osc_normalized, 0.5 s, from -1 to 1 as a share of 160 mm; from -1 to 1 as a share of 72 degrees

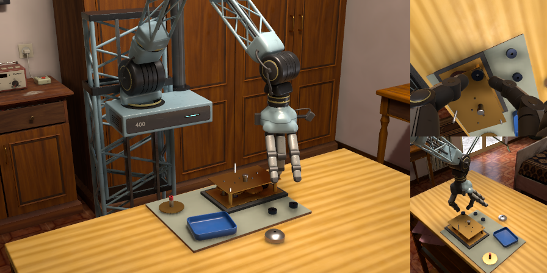R 697 158 109, 0 1 -100, 92 -40 0, 33, tips 0 -29 175, 30 124 157, 0 27 178, -30 124 158. Camera 1799 -636 699, -83 43 -35, 46 89 -1

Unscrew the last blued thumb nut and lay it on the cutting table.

[-0.004, -0.003, -0.017, 0.000, 0.002, -0.012, 0.56, 0.000, 0.000, 0.000, 0.000, 0.000, 0.000, 0.000, 0.000, 0.000, 0.000, 0.000, 0.000]
